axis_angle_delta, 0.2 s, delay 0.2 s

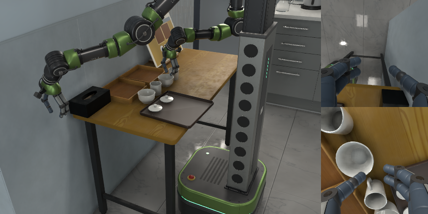R 358 -2 107, 1 -1 -100, -95 31 -1, 32, tips 0 -25 145, 12 25 146, -12 25 146. L 520 714 171, -2 -4 -100, 100 -1 -2, 52, tips 0 36 145, 12 -33 146, -12 -33 146. Base. Camera -438 1542 826, 43 -77 -48, -88 -47 -3

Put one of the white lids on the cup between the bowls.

right position: -3.8 10.0 -0.6; rotation: 0.14 0.24 0.96 2.2; gripper: 2.6; thumb: 0.0 0.5 -0.1; index: 0.0 -0.6 -0.1; middle: 0.0 -0.4 -0.1
left position: 0.0 0.0 0.0; gripper: 5.2; thumb: 0.0 0.0 0.0; index: 0.0 0.0 0.0; middle: 0.0 0.0 0.0
base: 0.0 0.0 0.0
